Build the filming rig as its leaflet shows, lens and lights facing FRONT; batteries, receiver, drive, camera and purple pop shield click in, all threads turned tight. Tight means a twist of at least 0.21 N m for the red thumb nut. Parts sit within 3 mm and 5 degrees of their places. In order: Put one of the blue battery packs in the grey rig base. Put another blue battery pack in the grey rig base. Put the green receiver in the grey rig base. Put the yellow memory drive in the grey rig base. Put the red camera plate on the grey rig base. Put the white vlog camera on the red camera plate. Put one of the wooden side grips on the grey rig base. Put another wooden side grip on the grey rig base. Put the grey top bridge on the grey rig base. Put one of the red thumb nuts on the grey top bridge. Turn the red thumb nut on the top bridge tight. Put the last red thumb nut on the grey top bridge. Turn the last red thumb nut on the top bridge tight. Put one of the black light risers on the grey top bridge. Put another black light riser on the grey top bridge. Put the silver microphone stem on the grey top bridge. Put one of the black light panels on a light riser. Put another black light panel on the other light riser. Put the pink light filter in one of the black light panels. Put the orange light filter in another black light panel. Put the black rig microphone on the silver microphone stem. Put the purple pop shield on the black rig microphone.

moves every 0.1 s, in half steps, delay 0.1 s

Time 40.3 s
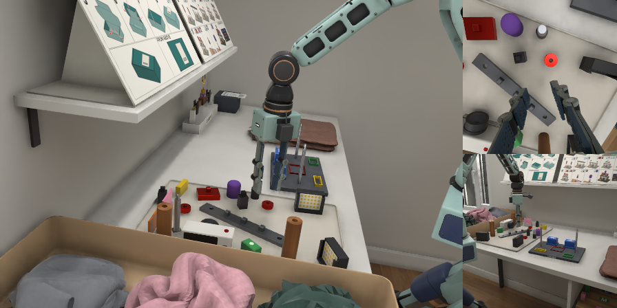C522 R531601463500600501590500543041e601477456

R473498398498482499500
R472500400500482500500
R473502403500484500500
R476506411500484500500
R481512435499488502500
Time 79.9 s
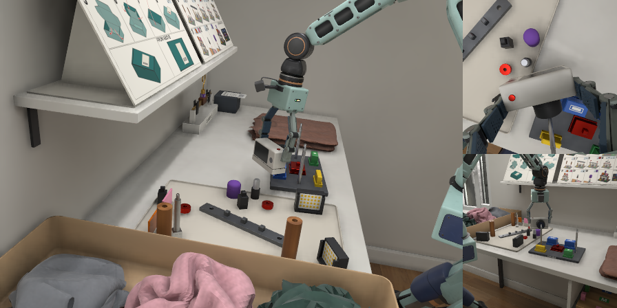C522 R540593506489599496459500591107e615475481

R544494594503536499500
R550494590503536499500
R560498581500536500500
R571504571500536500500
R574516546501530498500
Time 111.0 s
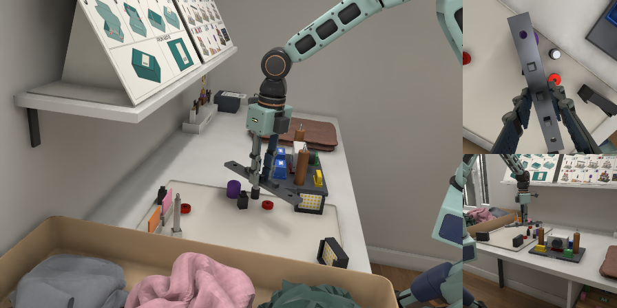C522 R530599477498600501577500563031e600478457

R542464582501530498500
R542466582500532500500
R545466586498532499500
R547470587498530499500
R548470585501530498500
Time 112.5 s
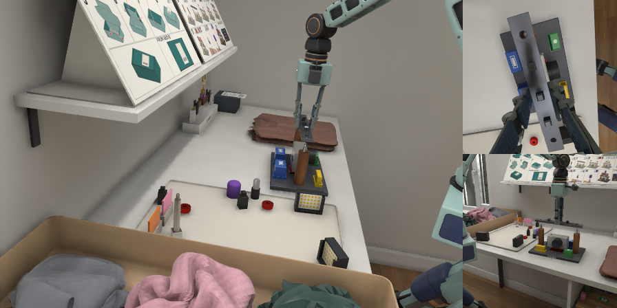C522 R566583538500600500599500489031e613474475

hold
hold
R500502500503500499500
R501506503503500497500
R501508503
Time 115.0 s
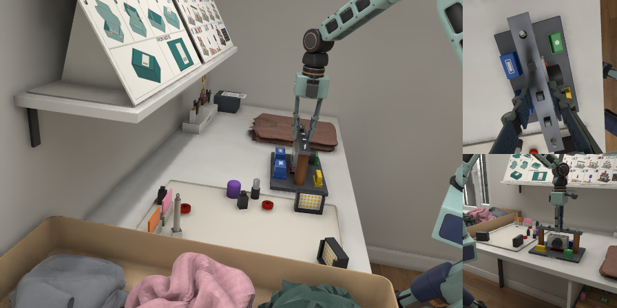C522 R566592539500600502599500489037e610477477

hold
R500488500
R500468500501498498500
R492456488501492498500
R482456468500480500500
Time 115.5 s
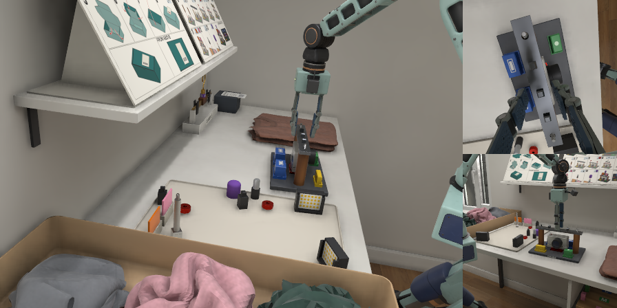C522 R566588539501600503600499490045e611476476

R464468449500466500500
R451482432498456499500
R441498421498450499500
R441512421500448500500
R445526423500448500500
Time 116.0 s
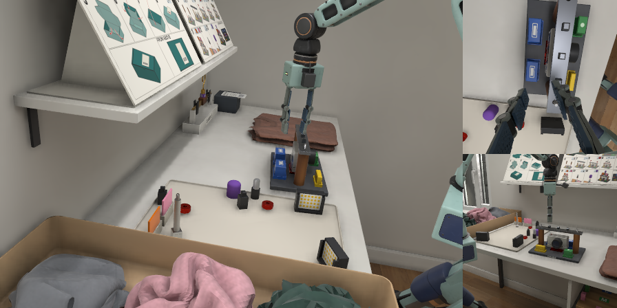C522 R554582522500600503596499527045e613472469

R448538420497448501500
R459548420497450501500
R465554421497450501500
R469558418499450502500
R474560421500450500500
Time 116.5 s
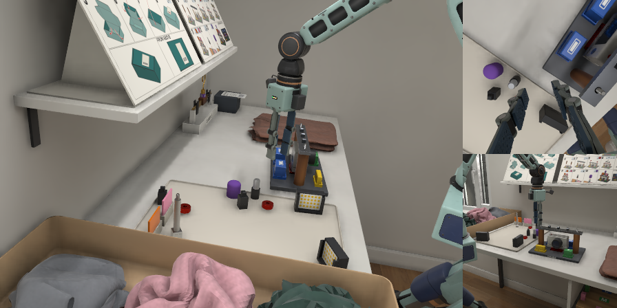C522 R541595500499600501571500570045e607475466

R480558423500452500500
R483560425498456499500
R485554436497464501500
R490546458500474500500
R496530479500486500500
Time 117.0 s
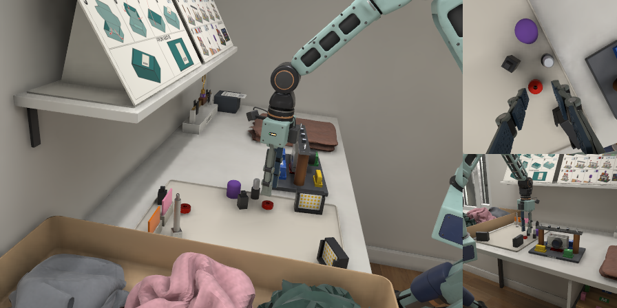C522 R536611480500600501538500593045e599480464

hold
R500502500
hold
hold
R500506500
R500516500
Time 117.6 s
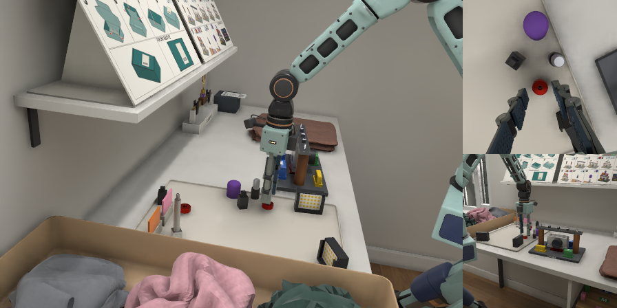C522 R536613479500600501534500594045e597482464

R500522500
R500524500
R500524500
R500520500
R500510500
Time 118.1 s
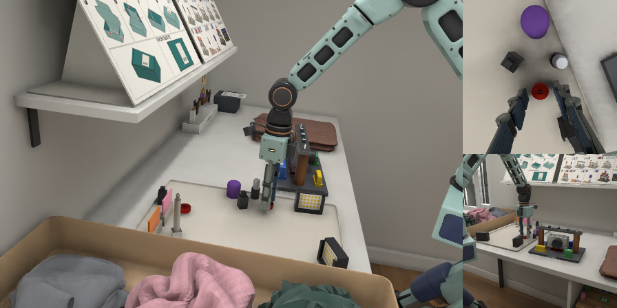C522 R536619479500600500534500594045e594484464

hold
hold
hold
R500500500500500500473
hold
hold
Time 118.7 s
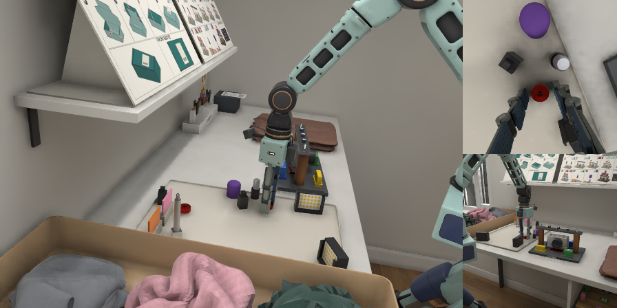C522 R536620479500600501534500594044e593485465

hold
hold
hold
hold
hold
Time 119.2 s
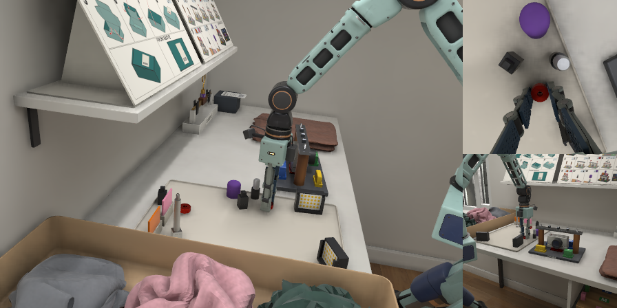C522 R536620479500600501534500594029e593485465

R501490507500496500500
R505472522500488500500
R511456544500474500500
R518448567500458500500
R520448583498450499500
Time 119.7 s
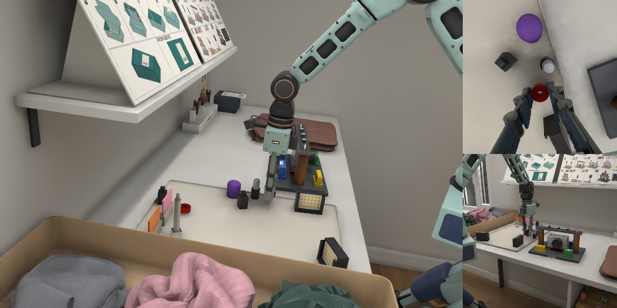C522 R538613486499600501520499598028e597482467

R521450590498446499500
R520450592500444500500
R521448590500444500500
R521450590501446498500e528496530
R521452590503446499500
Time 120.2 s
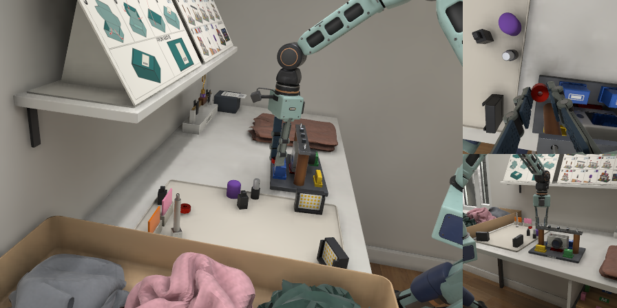C522 R544599510500600499468501595028e608479480

R524454589502446501500
R527454591500446500500
R530458590500444500500
R533464587500444500500
R542468587500444500500
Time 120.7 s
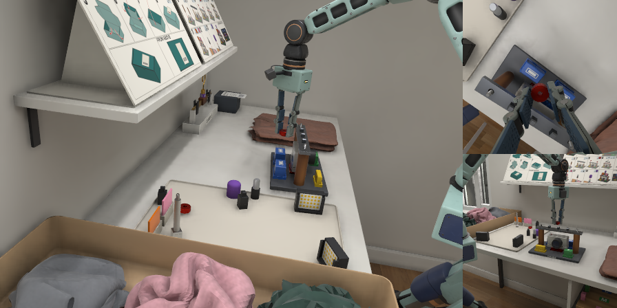C522 R551586536500600500425500566028e616479490

R548472585502446501500
R552478585502446501500
R555486579500448500500
R548498565500456500500
R535512544502470501500
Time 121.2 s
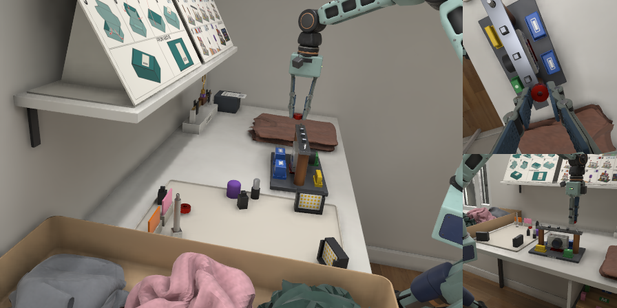C522 R565580558500600499402501522028e624483500

R519516522502484501500
R508508508
hold
hold
hold
R500506500501498498500
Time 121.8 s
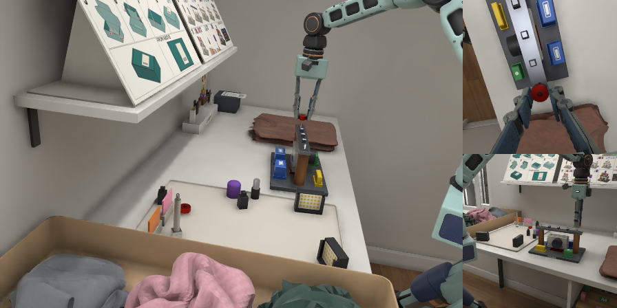C522 R569583563500600500401500512028e627484504

R500510500499498497500
R498512499
R500512500
R500512500
R500510500
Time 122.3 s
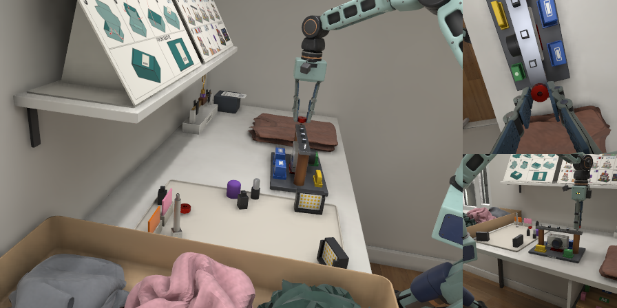C522 R569585562501600499401501511028e626486504

R500510500
R501510498
hold
R500504500500506500500
R498502499500530500500
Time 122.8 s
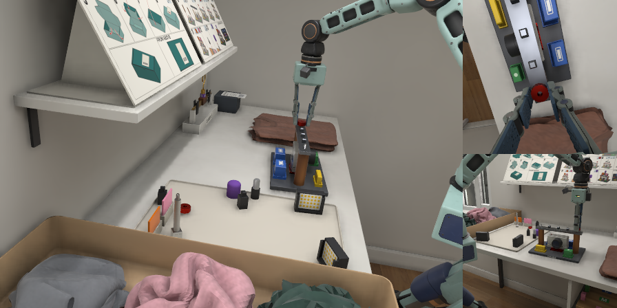C522 R569588563501600500401501511028e626486505

R498502499500558500500
R498502499500584500500
R498502499500604500500
R498502499500612500500
R497502501500614500500
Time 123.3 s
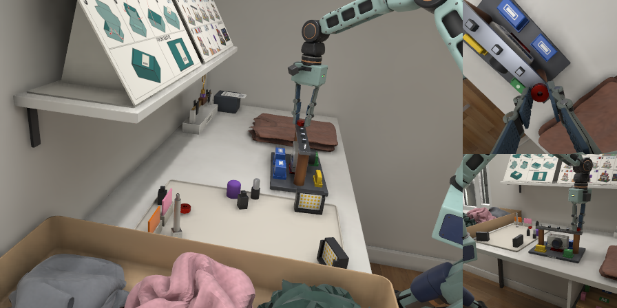C522 R569588563501600500426501567028e623485502

R497502501500616500500
R497502501501614498500
R499502502501612498500
R500504500500614500500
R500504500500614500500
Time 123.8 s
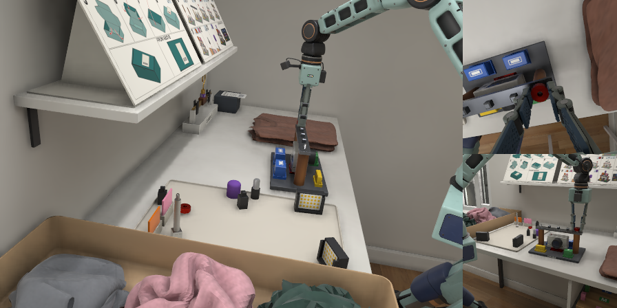C522 R569588563500600500524500597028e617485498

R500504500501614498500
R500504500501614498500
R500504500501614498500
R500504500501614498500
R500504500501614498500
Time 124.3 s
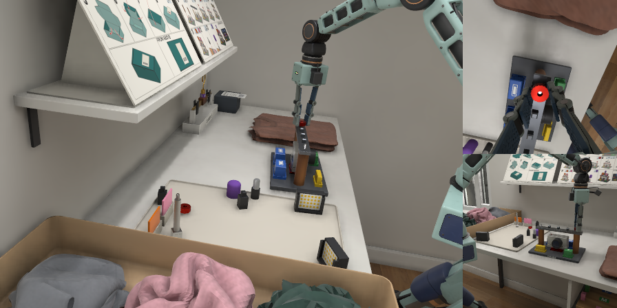C522 R569588563500600500597500524028e611485493

R500504500501614498500
R501504498499614497500
R501504498499614497500
R499504497499612497500
R499504497498616499500
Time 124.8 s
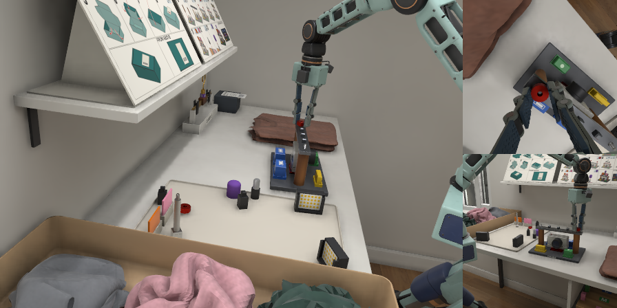C522 R569588563500600501567500426028e604486489

R499504497498614499500
R499504497499612497500
R499504497499612497500
R499504497500596500500
R499504497500572500500
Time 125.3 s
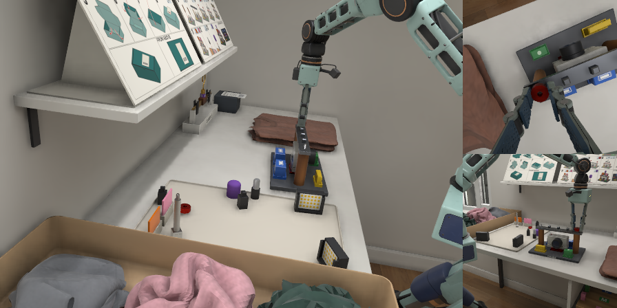C522 R569588562501600500457501410028e596490484

R497504497498540499500
hold
hold
R500500500500500500500
hold
hold
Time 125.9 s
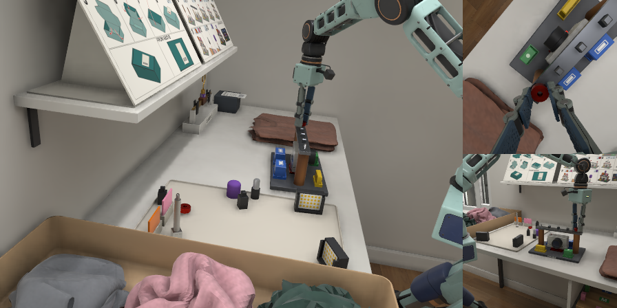C522 R569588562501600500435501424028e595491483

hold
R498502499500498500511
R499504497500496500500
R498500499500494500500
R501494503499486502500
R501496503499464502500
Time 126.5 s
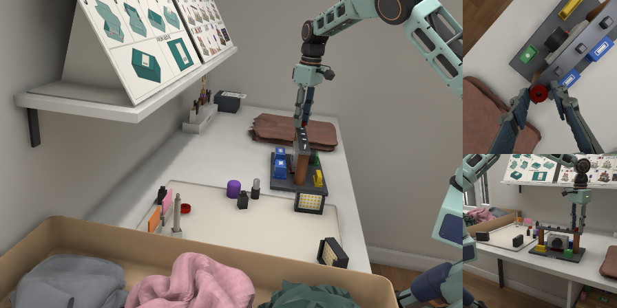C522 R568588562501600500438500421040e595491483

R501498503502440501500
R499500502502412501500
R500500500500392500500
R502500501500386500500
R500500500500386500500
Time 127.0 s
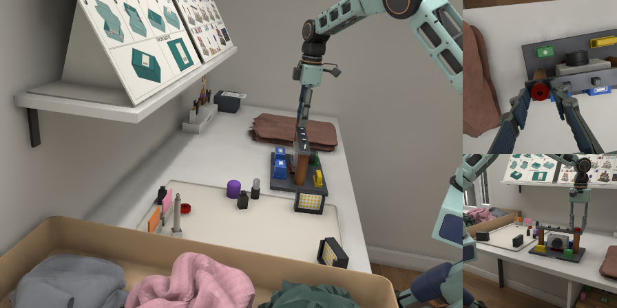C522 R568588563500600500509500400040e600488486

R500500500502384501500
R500498500502384501500
R500500500500386500500
R500500500500382500500
R500500500500384500500
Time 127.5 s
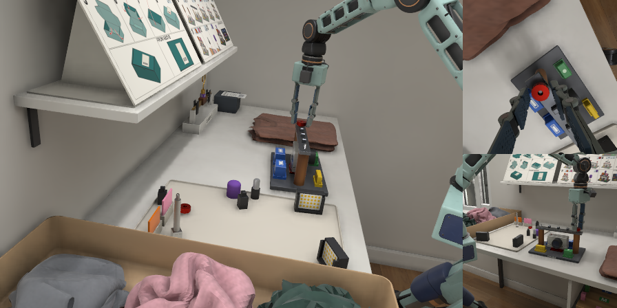C522 R568588563500600501593500464040e607485490

R500500500500386500500
R499500502502386501500
R500500500502382501500
R501498498500386500500
R500500500500384500500
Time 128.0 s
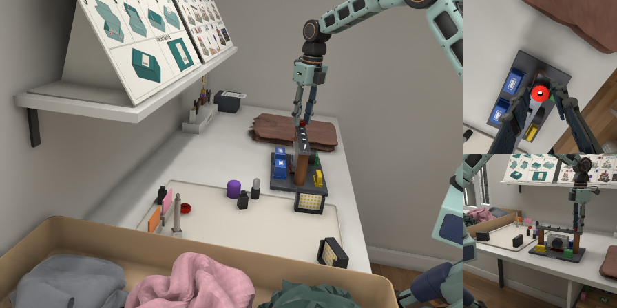C522 R568588563499600501575500567040e614484495

R500500500500384500500
R500500500500384500500
R500500500500384500500
R500500500502384501500
R500500500502386501500
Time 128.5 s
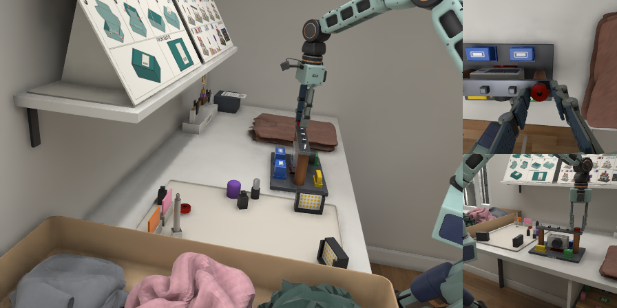C522 R569588563500600500474500597040e620484500

R500500500502384501500
R500500500500384500500
R500500500501382498500
R500500500500384500500
R500500500500388500500
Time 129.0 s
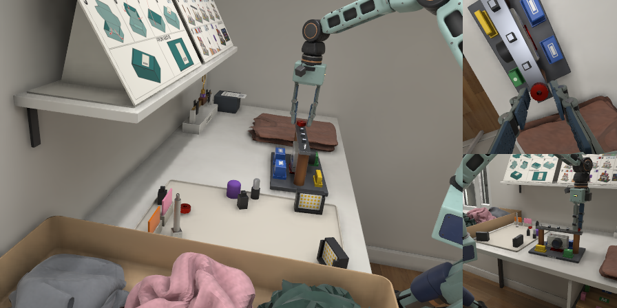C522 R568588563500600500402500520040e626486504

R502500501502404501500
R501500498500426500500
R500500500500460500500
R500500500500488500500
hold
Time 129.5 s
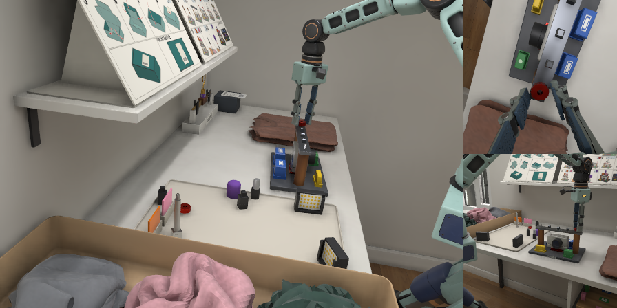C522 R569588563501600500411501455040e630487508

R498500499
R500502500500500500478
R500502500
R501502498500506500500
R500502500500528500500
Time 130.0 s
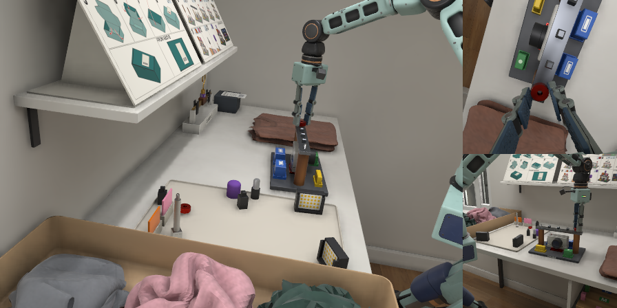C522 R569588563501600500411501455029e630487508

R498502499500556500500
R498502499500582500500
R498502499500598500500
R498502499500608500500
R498502499500610500500
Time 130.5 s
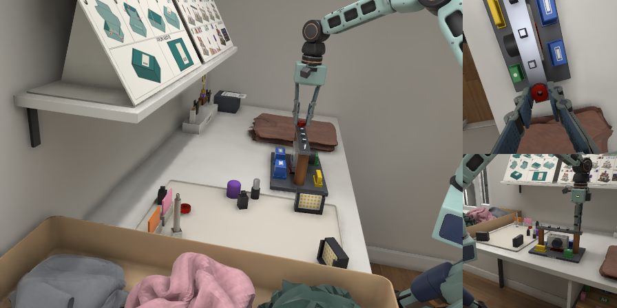C522 R569588563500600500403500523027e627486505

R498502499500608500500
R500502500499610502500
R500502500499608502500
R500502500500608500500
R498502499500608500500
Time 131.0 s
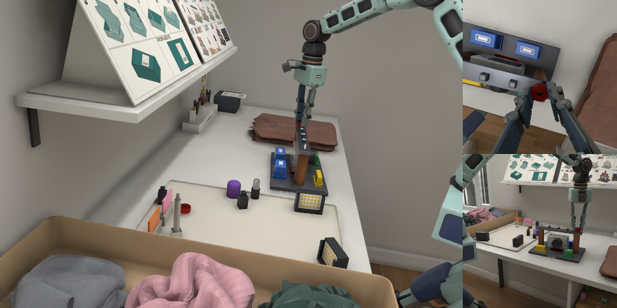C522 R569588563500600500470499595027e621484500

R500502500500610500500
R500502500497610501500
R500502500499608502500
R500502500500610500500
R498502499498610499500
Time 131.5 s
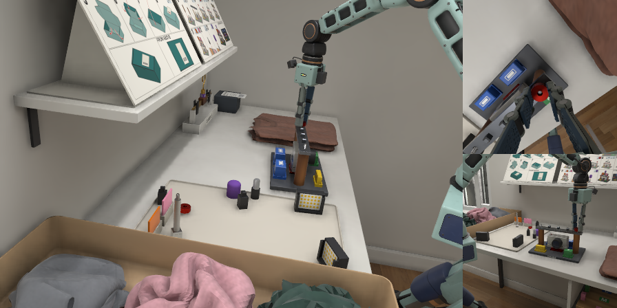C522 R569588563500600501567499574027e615484496

R500502500499610502500
R500502500499610502500
R500502500499610502500
R498502499499610502500
R498502499499610502500
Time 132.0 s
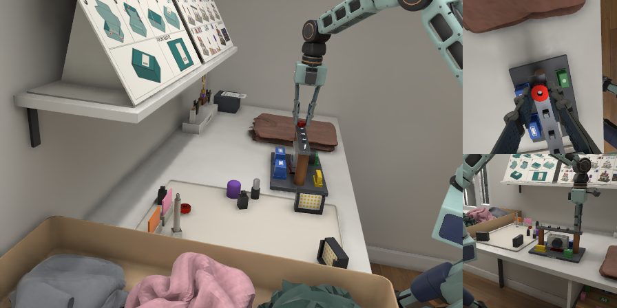C522 R569588563500600501598500479027e609485491

R498504499499608502500
R498504499500610500500
R498504499500610500500
R498504499499610502500
R498504499500610500500
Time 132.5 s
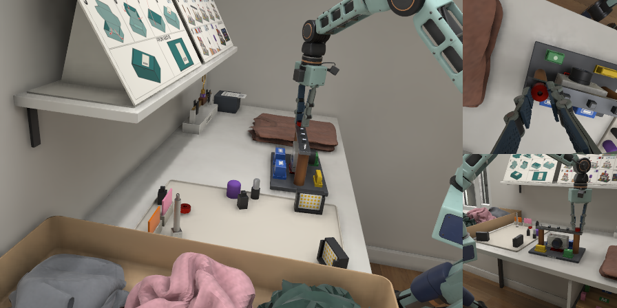C522 R569588563501600501531501405027e603487487

R498504499500610500500
R498504499500606500500
R498504499500590500500
R498504499500570500500
R498504499500538500500
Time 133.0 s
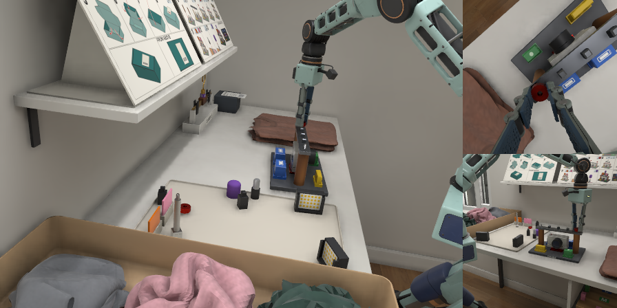C522 R569588562501600501441501419027e596490484

hold
R498504499499502502500
hold
hold
R500500500500500500500
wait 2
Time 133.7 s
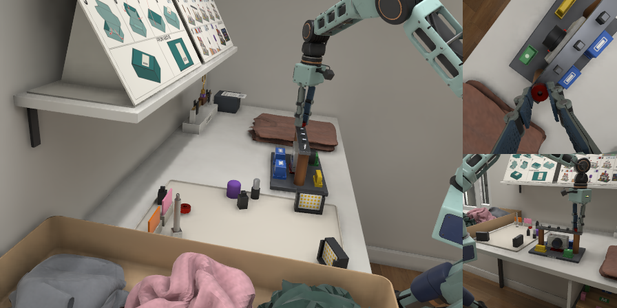C522 R569588562501600501432501427027e595491483

hold
R498502499500498500512
R498502499500496500500
R499502502499492502500
R501498503499486502500
R502498501500464500500
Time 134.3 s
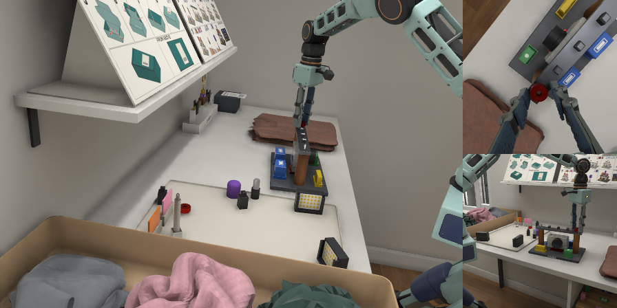C522 R568588562500600500434500425039e596491483

R500498500500438500500
R500500500500412500500
R502500501502392501500
R500500500502384501500
R500500500500382500500
